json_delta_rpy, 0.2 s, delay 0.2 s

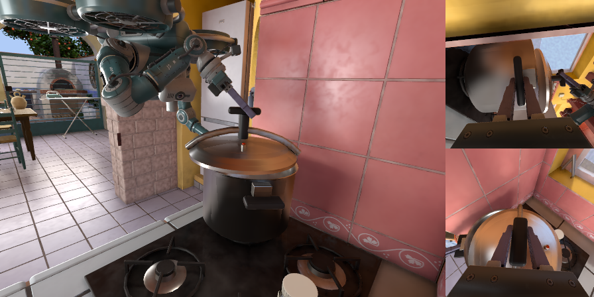R 468 -173 413, 68 20 -71, 28 -96 0, 30. L 376 50 208, 69 -73 0, 0 0 100, 16. Camera 609 -795 486, -32 91 -28, 94 34 4

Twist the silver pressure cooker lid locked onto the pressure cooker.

{"right": {"position": {"x": 3.0, "y": 13.9, "z": -5.0}, "rotation": {"roll": -0.1, "pitch": -0.1, "yaw": 0.9}, "grip": 0.00}, "left": {"grip": 0.00}}
